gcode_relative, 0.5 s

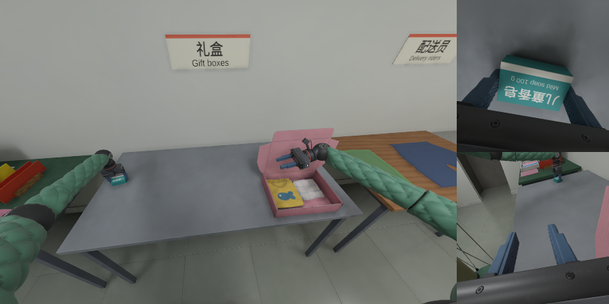R 693 -317 293, -4 96 -26, 100 4 0, 44. L 899 680 19, 0 0 -100, 29 -96 0, 85. Base. Camera 150 -7 818, 78 -6 -62, -8 -100 0

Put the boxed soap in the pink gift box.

T1 G91 G1 X0.0 Y0.4 Z0.1
T2 G91 G1 X-5.2 Y-13.8 Z50.8 A0.0 B0.0 C-0.8 S82.1
